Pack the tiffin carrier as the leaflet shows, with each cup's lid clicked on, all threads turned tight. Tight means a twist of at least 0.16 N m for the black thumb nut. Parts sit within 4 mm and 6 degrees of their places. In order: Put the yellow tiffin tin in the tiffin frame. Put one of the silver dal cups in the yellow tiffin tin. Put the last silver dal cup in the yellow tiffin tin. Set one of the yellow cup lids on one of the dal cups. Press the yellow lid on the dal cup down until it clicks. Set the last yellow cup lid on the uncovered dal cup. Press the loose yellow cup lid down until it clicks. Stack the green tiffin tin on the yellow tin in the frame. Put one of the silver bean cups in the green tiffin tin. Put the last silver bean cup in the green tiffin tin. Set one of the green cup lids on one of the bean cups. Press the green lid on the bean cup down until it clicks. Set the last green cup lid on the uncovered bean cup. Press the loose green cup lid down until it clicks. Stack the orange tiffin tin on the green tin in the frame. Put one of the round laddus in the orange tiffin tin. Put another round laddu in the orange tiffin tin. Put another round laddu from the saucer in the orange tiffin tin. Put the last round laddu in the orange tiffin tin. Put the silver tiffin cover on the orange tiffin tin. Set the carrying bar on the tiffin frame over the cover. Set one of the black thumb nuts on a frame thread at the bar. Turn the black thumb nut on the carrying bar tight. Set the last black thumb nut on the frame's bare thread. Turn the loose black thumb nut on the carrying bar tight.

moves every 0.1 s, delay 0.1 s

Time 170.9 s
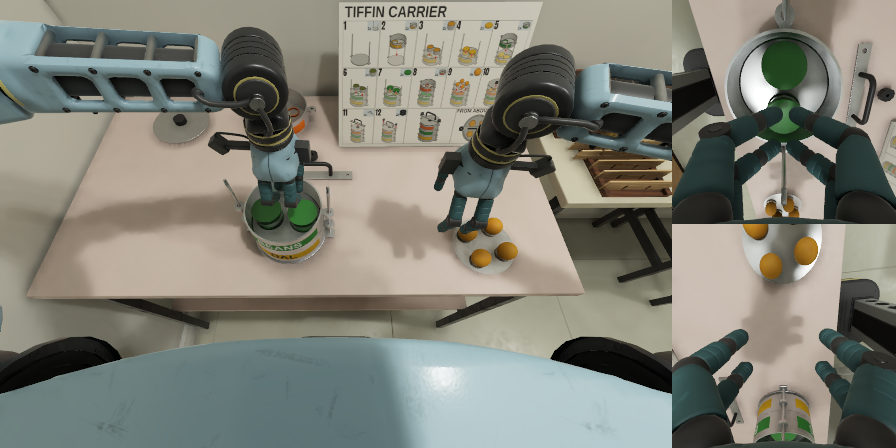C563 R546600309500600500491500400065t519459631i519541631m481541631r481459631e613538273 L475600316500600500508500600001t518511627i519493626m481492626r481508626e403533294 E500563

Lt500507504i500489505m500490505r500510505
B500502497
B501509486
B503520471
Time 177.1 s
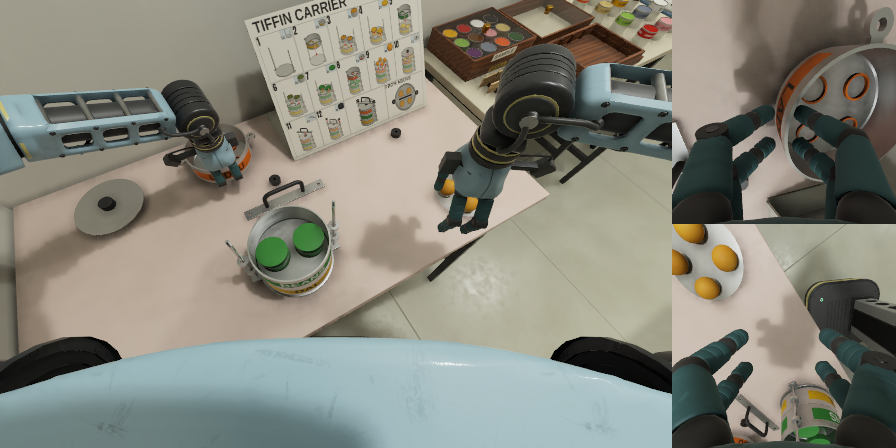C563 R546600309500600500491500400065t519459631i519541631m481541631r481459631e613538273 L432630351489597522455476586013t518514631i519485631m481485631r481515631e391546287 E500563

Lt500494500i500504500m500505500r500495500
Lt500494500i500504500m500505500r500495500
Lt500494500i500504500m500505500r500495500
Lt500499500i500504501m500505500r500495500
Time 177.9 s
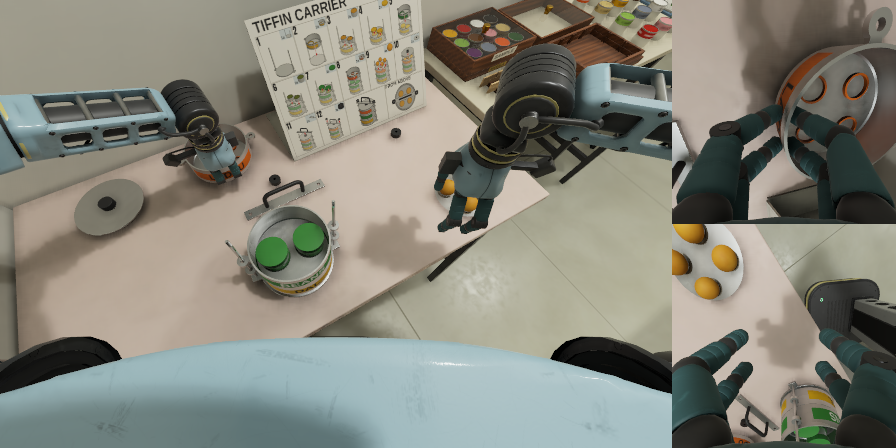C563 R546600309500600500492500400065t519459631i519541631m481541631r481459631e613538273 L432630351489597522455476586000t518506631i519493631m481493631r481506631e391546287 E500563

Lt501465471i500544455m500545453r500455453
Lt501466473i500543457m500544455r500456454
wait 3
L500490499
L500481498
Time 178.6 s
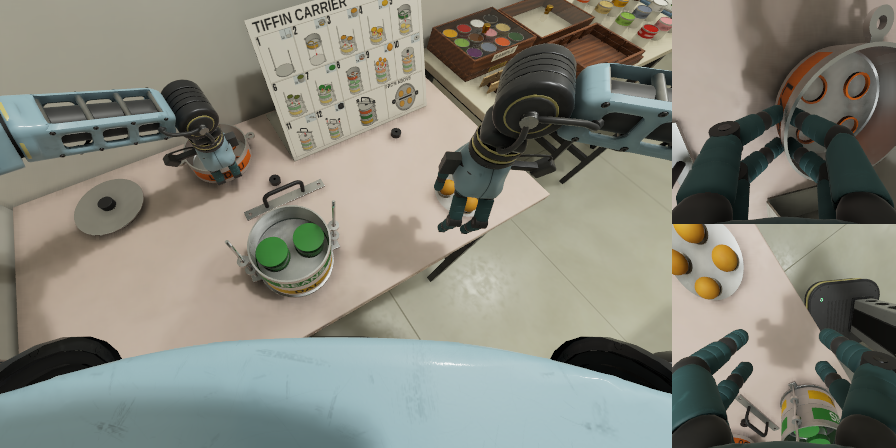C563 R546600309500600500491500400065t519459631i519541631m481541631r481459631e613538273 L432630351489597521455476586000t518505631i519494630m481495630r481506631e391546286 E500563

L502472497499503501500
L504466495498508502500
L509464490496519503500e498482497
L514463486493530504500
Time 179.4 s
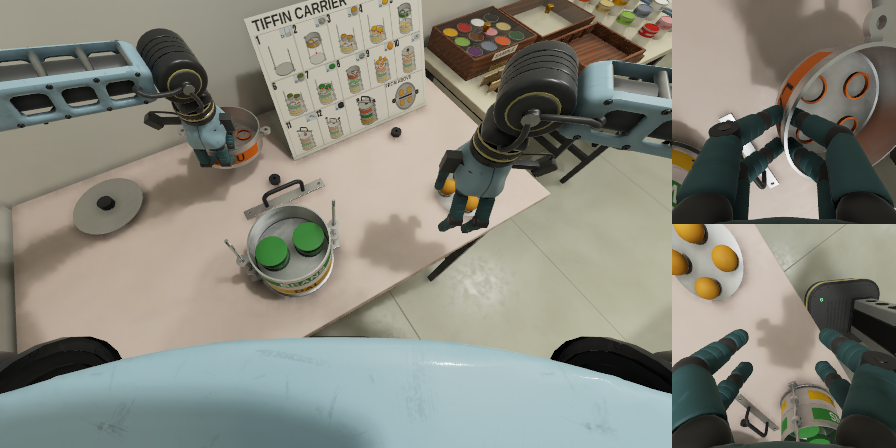C563 R546599309500600500491500400065t519459631i519541631m481541631r481459631e613538273 L439609344492599514506486599000t518505630i519494630m481495630r481506631e389537284 E500563

L515476484491545502500
L515477484491545501500
L515478484492544501500e503491502
L515478485493544500500e503492502
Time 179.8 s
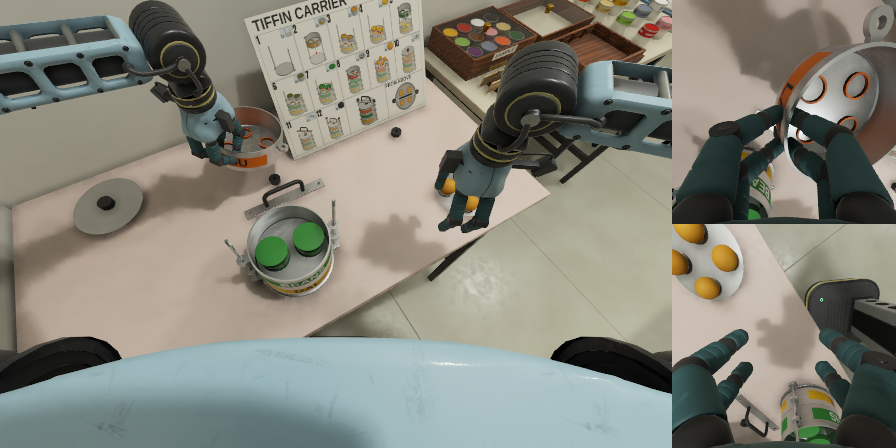C563 R546600309500600500491500400065t519459631i519541631m481541631r481459631e613538273 L444602339496600507553497584000t518505630i519494630m481495630r481506631e390535284 E500563

L514478486493545499500e503493502
L513479486493545498500e503495502
L513479486493545497500t500467474i500543457m500543457r500456453e503496502
L513479486494545496500e503496502
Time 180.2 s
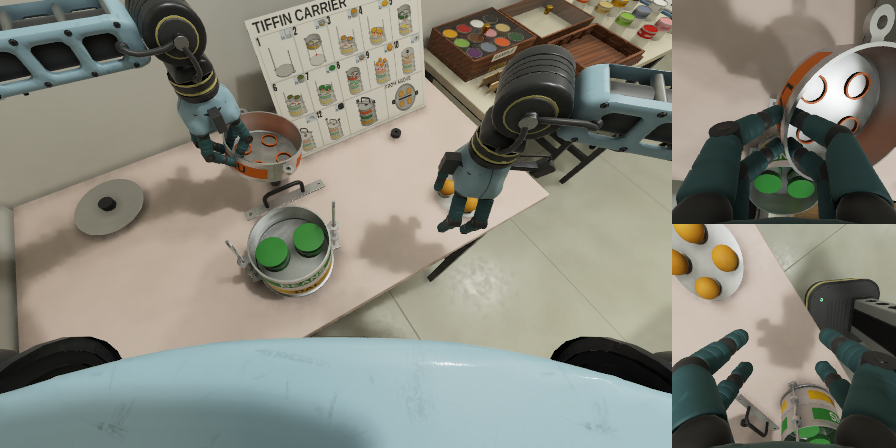C563 R546600309500600500492500400065t519459631i519541631m481541631r481459631e613538273 L448596335499600500588501548000t518505630i519494630m481495630r481506631e391533285 E500563

L514479485494545496500e505494503
L514479485495544495500
L514478485495544494500
L515478485495544493500
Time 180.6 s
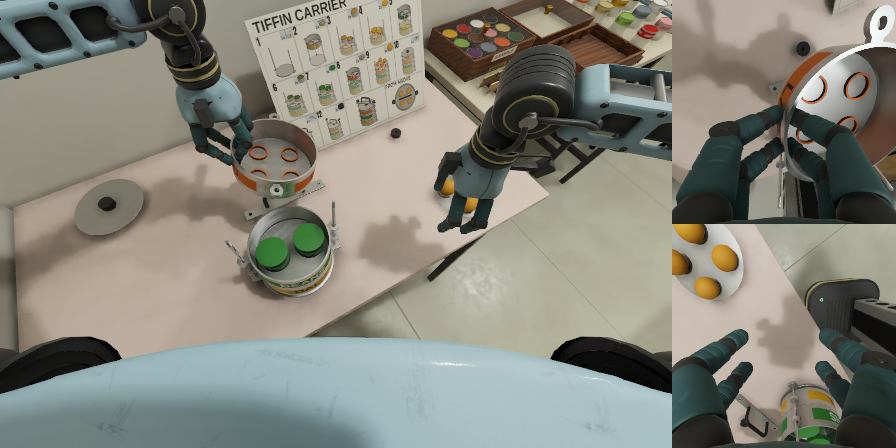C563 R546600309500600500492500400065t519459631i519541631m481541631r481459631e613538273 L453589330502600494600498500000t518505630i519494630m481494630r481506631e392531286 E500563

L515479484495545492500
L516479483495545492500
L517478482496544491500
L518477481496544490500
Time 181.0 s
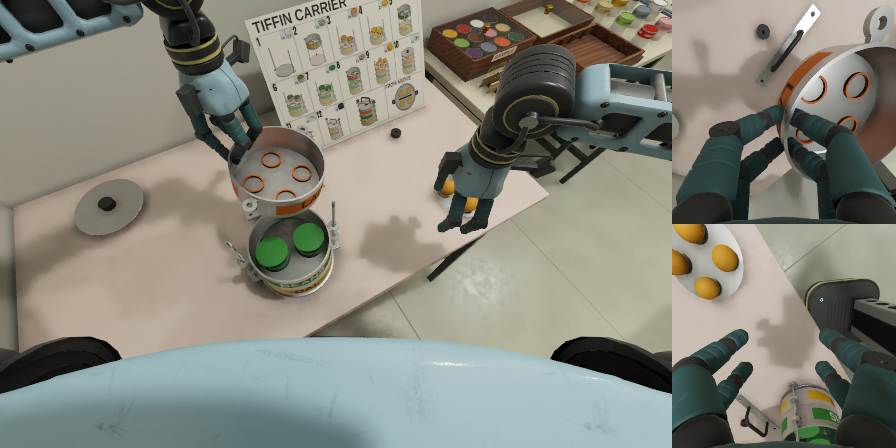C563 R546600309500600500491500400065t519459631i519541631m481541631r481459631e613538273 L458582325505599486587489452000t518505630i519494630m481494630r481506631e393531287 E500563

L520478479497543489500
L521481478497541489500e508498506
L520490479497535491500e506499505
L516500482498527492500
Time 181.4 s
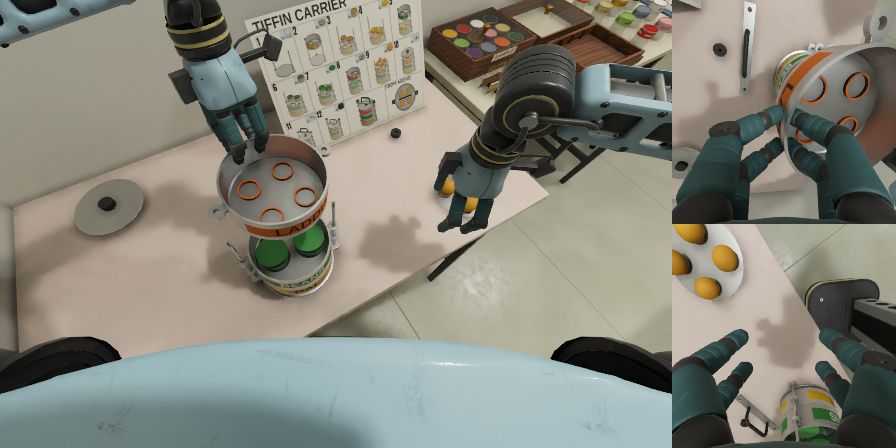C563 R546600309500600500491500400065t519459631i519541631m481541631r481459631e613538273 L465576318508598480554479419000t518505630i519494630m481494630r481506631e396530289 E500563

L510511488498518494500
L505517493499511496500
L502515497
hold
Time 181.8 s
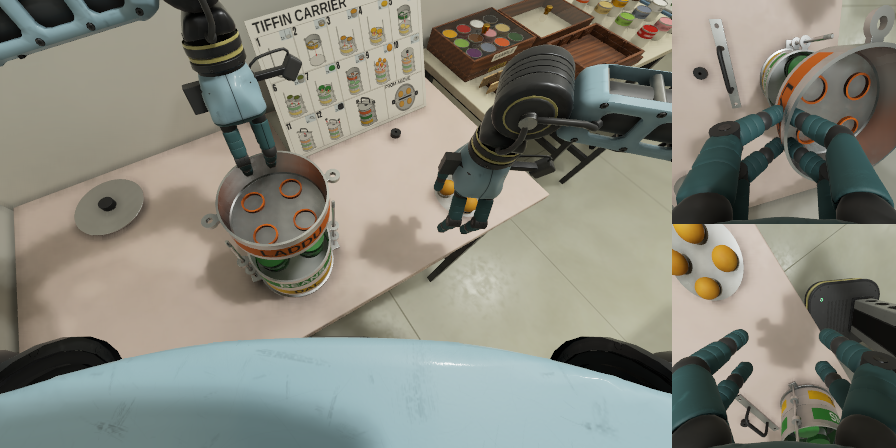C563 R546600309500600500492500400065t519459631i519541631m481541631r481459631e613538273 L468581315510597478539476411000t518505630i519494630m481494630r481506631e396533290 E500563

hold
hold
hold
L499506499
L499514499
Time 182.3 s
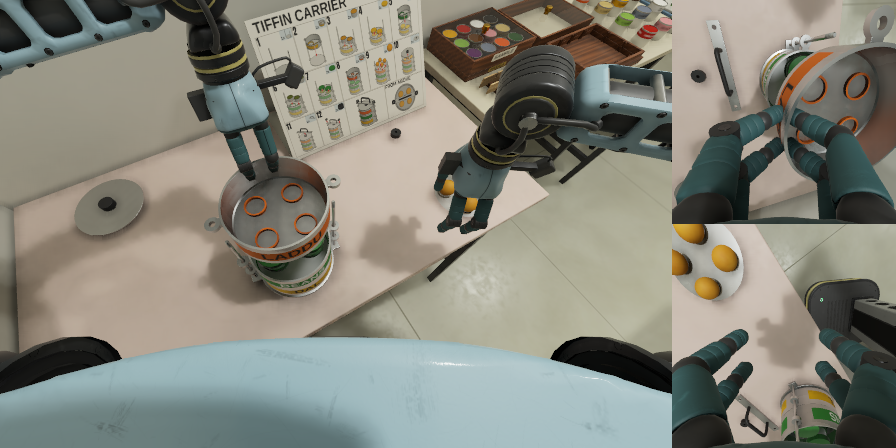C563 R546600309500600500492500400065t519459631i519541631m481541631r481459631e613538273 L468582315510597478538476411000t518505630i519494630m481494630r481506631e396534290 E500563

L499523498t501467474i500543456m500543458r500456452
L499528498499499500500
L499528498
L500526498
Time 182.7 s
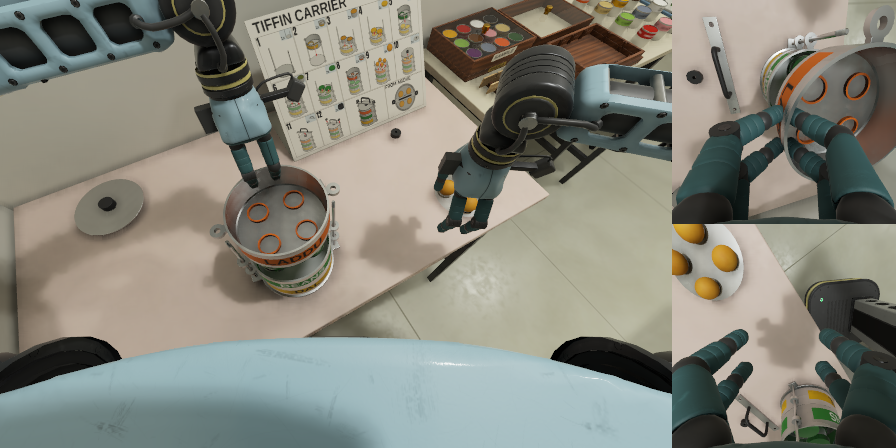C563 R546600309500600500491500400065t519459631i519541631m481541631r481459631e613538273 L468589315510597477539475411000t518505630i519494630m481494630r481506631e395537290 E500563

L500521498500500500500
L500517498
L500510499
hold
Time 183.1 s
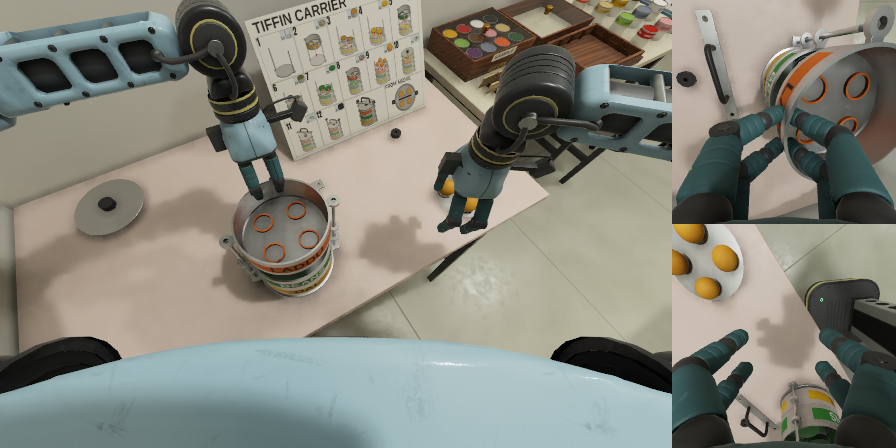C563 R546600309500600500491500400065t519459631i519541631m481541631r481459631e613538273 L468596315509597477539475411000t518505630i519494630m481494630r481506631e395539290 E500563

hold
hold
hold
L500504499
L499510499
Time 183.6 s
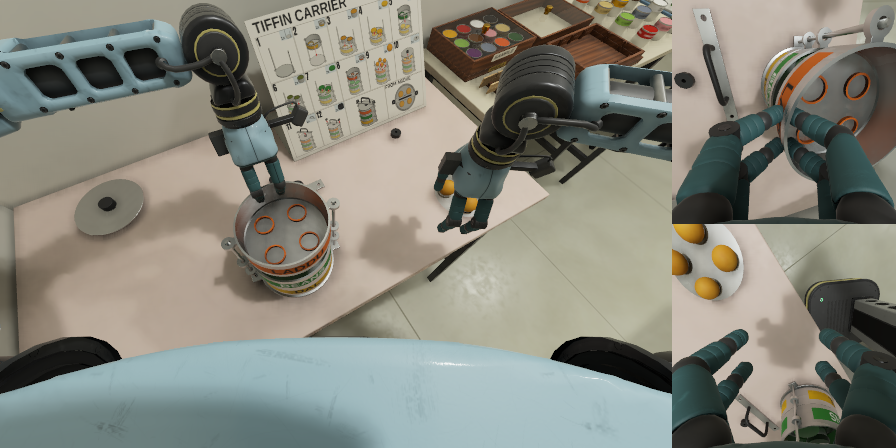C563 R546600309500600500491500400065t519459631i519541631m481541631r481459631e613538273 L468597315509597478539476411000t518505631i519494630m481494630r481506631e395540290 E500563

L499516499
L499517499
L500516498e501504501
L500512498
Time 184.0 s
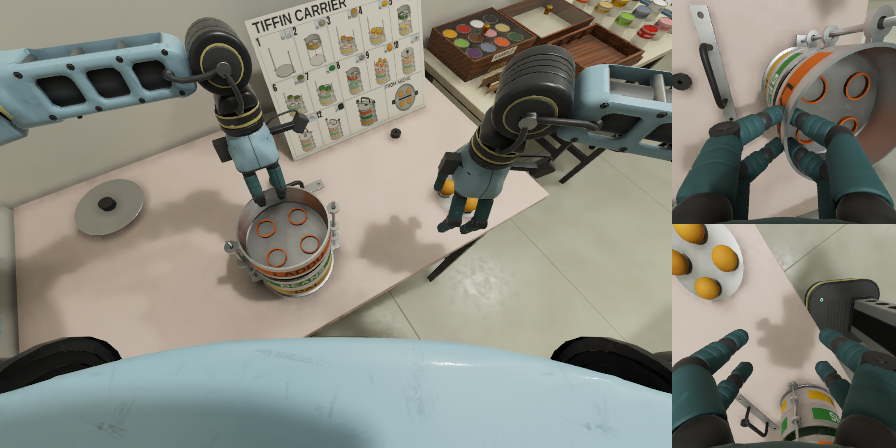C563 R546600309500600500491500400065t519459631i519541631m481541631r481459631e613538273 L467602315509597477539476411000t518505631i519494630m481494630r481506631e396542290 E500563

L500508498
L500504499501500500500t501474482i500536469m500536471r500462466
Lt500490495i500515492m500514492r500484491
Lt500501500i500499500m500499500r500501500
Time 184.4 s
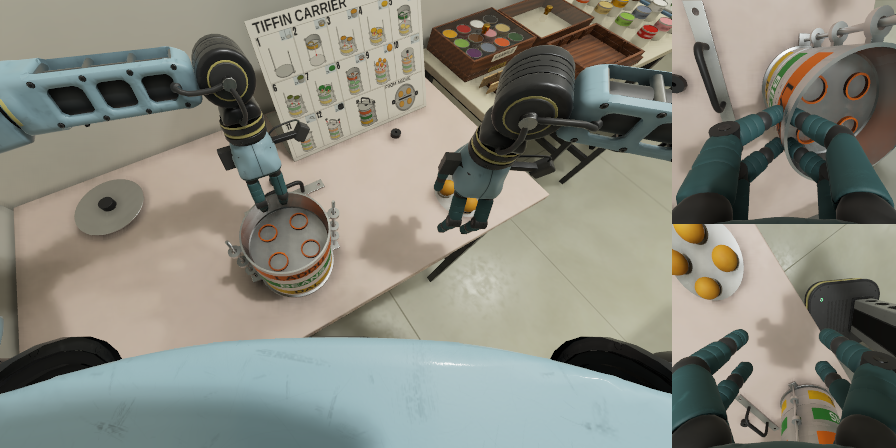C563 R546601309500600500492500400065t519459631i519541631m481541631r481459631e613538273 L468605315509597478539476411000t518505631i519494630m481494630r481506631e396542291 E500563

Lt500503500i500497500m500497500r500503500
Lt500505500i500495500m500495500r500505500
Lt500510499i500489500m500490500r500510499
Lt500510499
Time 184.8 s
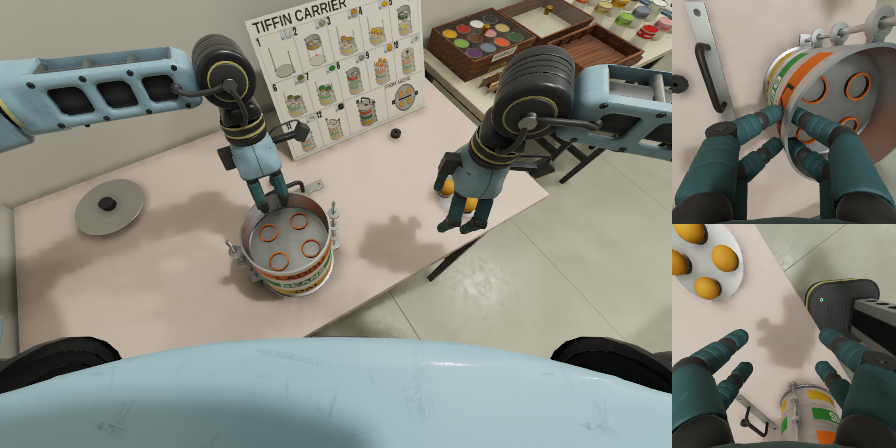C563 R546601309500600500492500400065t519459631i519541631m481541631r481459631e613538273 L468605315509597478539476411004t518510631i519490630m481490631r481510631e396542291 E500563

Lt500506500i500495500m500494500r500506500
Lr500502500
Li500501501
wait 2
R503503506500503500500t500512500i500488500m500488500r500512500 L499490499
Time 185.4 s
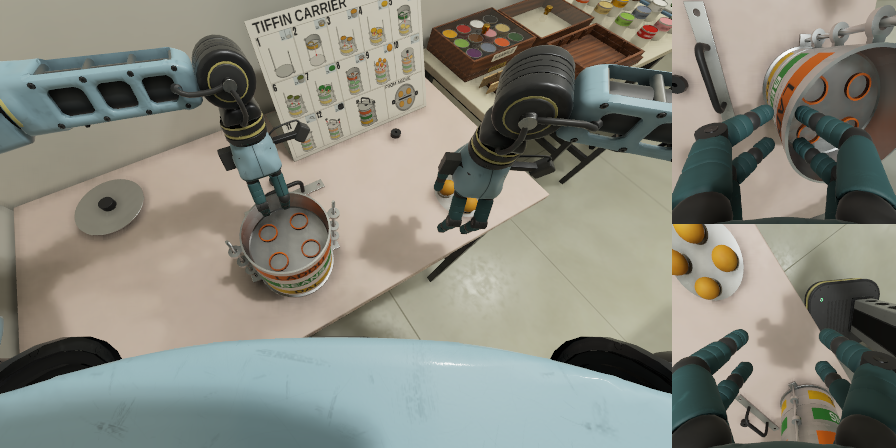C563 R546601309500600500491500400065t519459631i519541631m481541631r481459631e613538273 L468605315509597478539476411018t518518631i519483631m481483631r481517631e396542291 E500563

R508507515500508500500 L499482499501500500500
R514514529500517500500t500512500i500488500m500488500r500512500 L497476500502500501500
R520519539500526500500t500504499i500494499m500494499r500506499 L492477501502500501500
R524524549500536500500t500516496i500475493m500475493r500525493 L480483505503500502500
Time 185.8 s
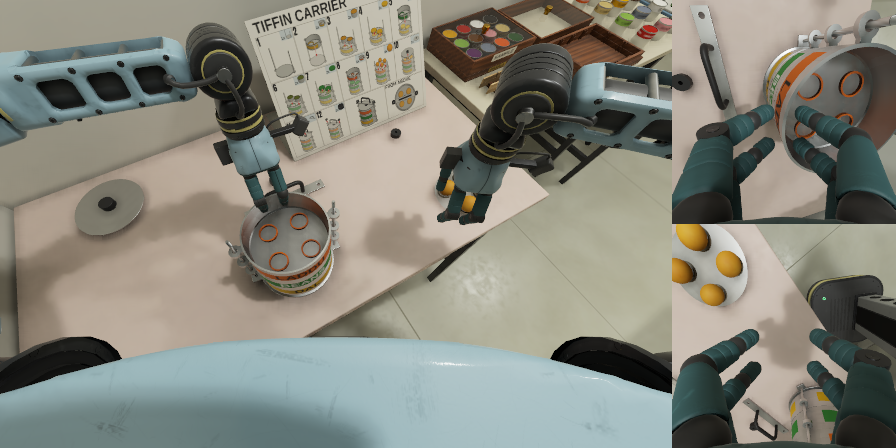C563 R548603314500600500484500401044t519471631i519530631m481530631r481469631e613539273 L467601315509597479539477411018t518518631i519483631m481483631r481517631e395541290 E500563

R527527554501542500500t500505499i500493499m500493499r500507499 L466490509505500502500
R526529554501541499500t500518494i500474490m500474490r500526490 L451497513507500503500
R524529550501536499500t500495502i500508503m500508503r500492503 L440502516508500504500
R519526539501525499500m500510503 L433504518509500504500
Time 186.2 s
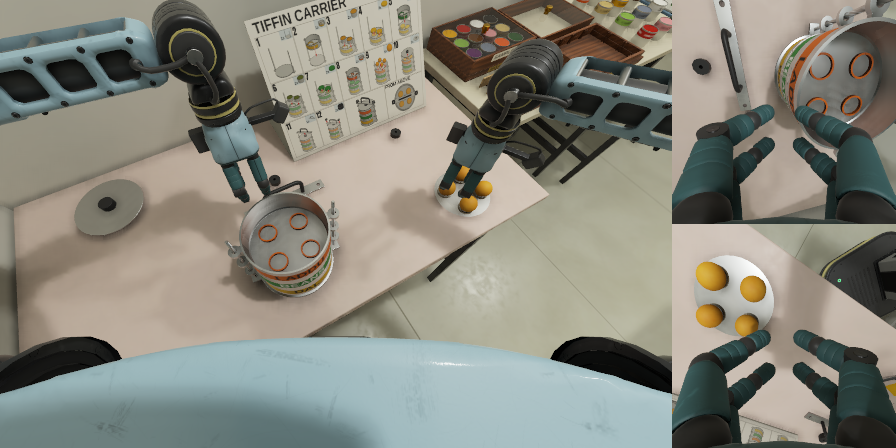C563 R557612332500600499441499419009t519485627i519510626m481510626r481489626e609543279 L456597319507599485540484410018t518518631i519483631m481483631r481517631e387540283 E500563

R514522528502515499500 L430506519510500505500e473502466
R508514516 L433506518509500505500e477501468
L438506517508500504500
R502502502501501500500 L449506513506500503500
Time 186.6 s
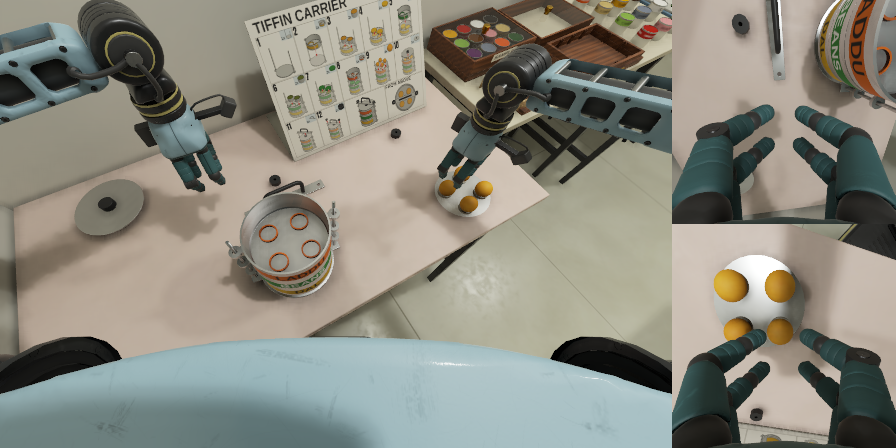C563 R562619341500600499428500431032t519476631i519523631m481524631r481476631e606545282 L434599325503600495540495409018t518518631i519483631m481483631r481517631e379540271 E500563

L461504510
L476503506502500502500
hold
hold
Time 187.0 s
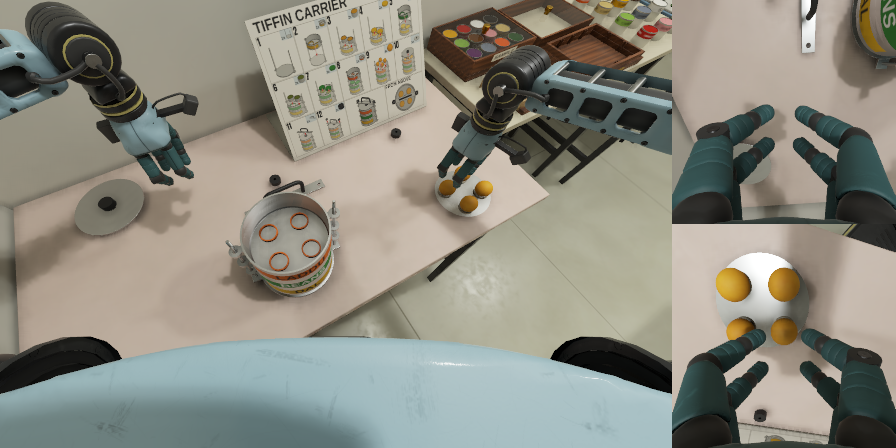C563 R562619342500600500427500431032t519476631i519524631m481524631r481476631e607546282 L422600329501600499540499409018t518518631i519483631m481483631r481517631e376541267 E500563

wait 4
R500499499
R499499499
hold
hold
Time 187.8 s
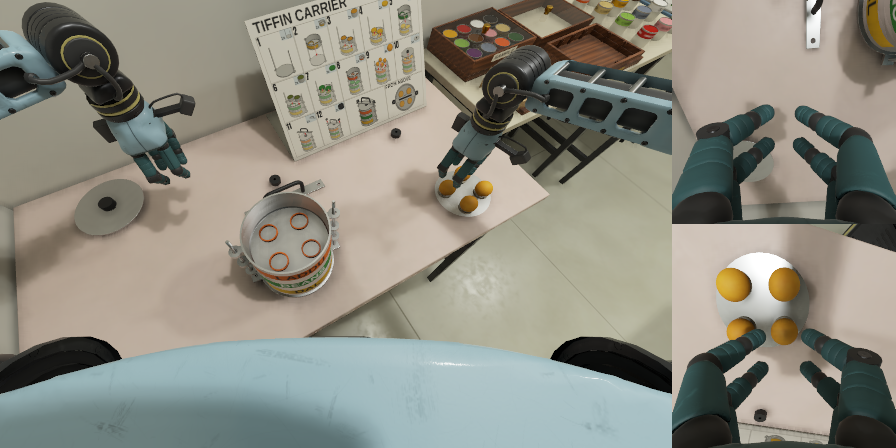C563 R562619342500600500427500431032t519476631i519524631m481524631r481476631e606545282 L421600329500600500540500409018t518518631i519483631m481483631r481517631e376541267 E500563

R500499499
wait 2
R500506499
R500513499e498501502
R500521499
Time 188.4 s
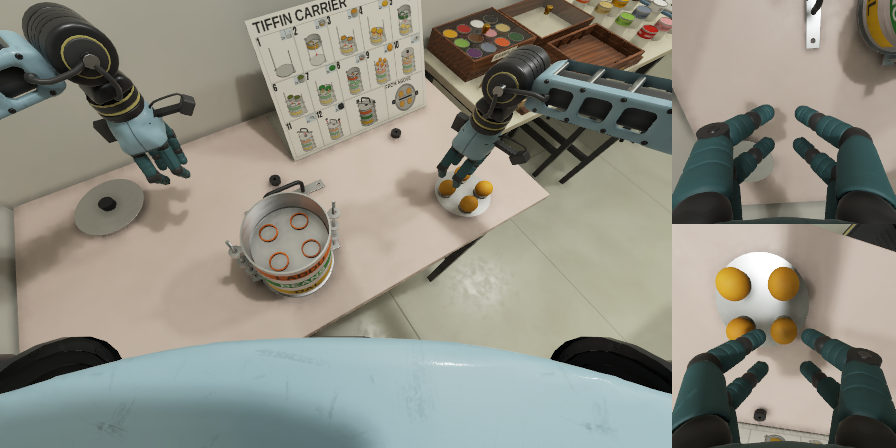C563 R562620342500600500427500431032t519476631i519524631m481524631r481476631e606546282 L421600329500600500540500409018t518518631i519483631m481483631r481517631e376541267 E500563

R500525499
R500526499
R500523499
R500519499
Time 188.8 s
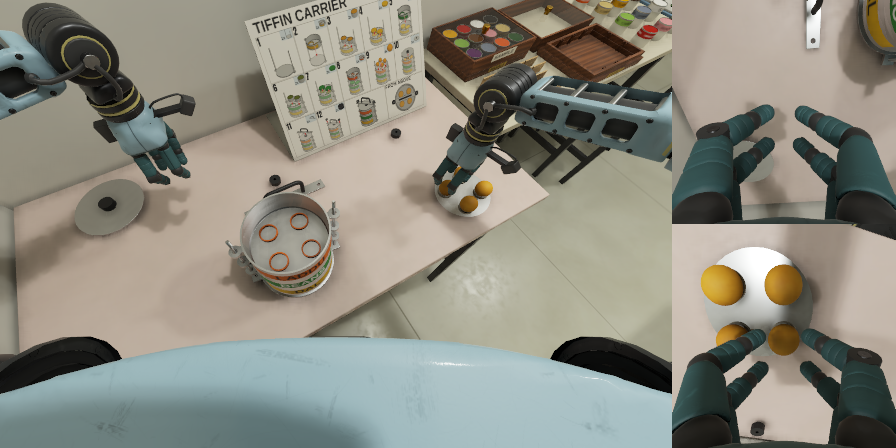C563 R562628342500600500427500431032t519476631i519524631m481524631r481476631e605548284 L421600329500600500540500409018t518518631i519483631m481483631r481517631e376541267 E500563

R501515499
hold
hold
R500501499
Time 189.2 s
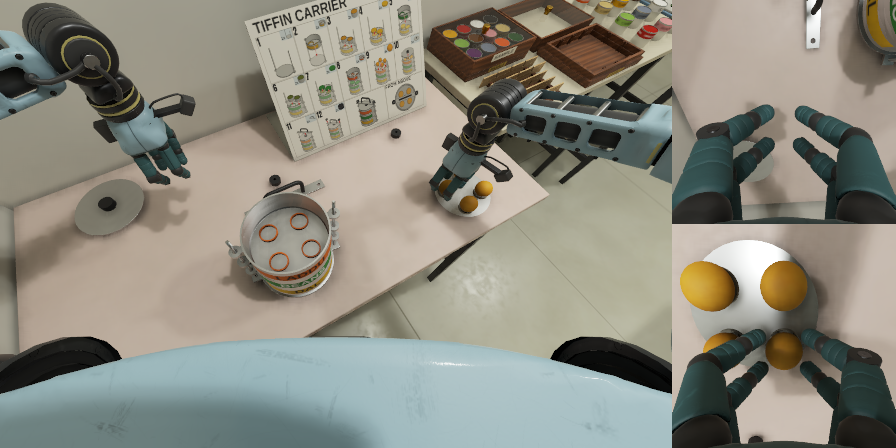C563 R562633342500600500427500431032t519476631i519524631m481524631r481476631e604550284 L421600329500600500540500409018t518518631i519483631m481483631r481517631e376541267 E500563

Rt500504500i500495500m500495500r500505500
hold
Rt500504500i500495500r500505500
Rt500504500i500495500m500495500r500505500
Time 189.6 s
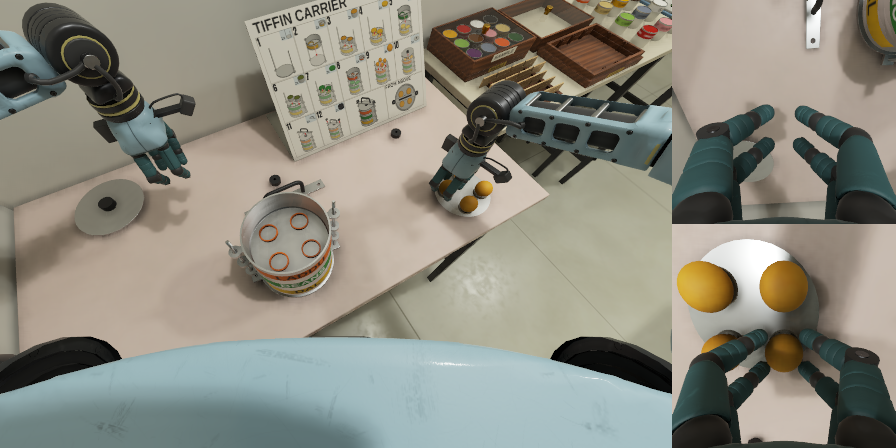C563 R562633342500600500427500431025t519479631i519520631m481521631r481480631e604550284 L421600329500600500540500409018t518518631i519483631m481483631r481517631e376541267 E500563

Rt500504500i500495500m500495500r500505500
Rt500504500i500497500r500505500
Rt500501500m500499500r500502499
Rt500503499i500493498m500495498r500505498
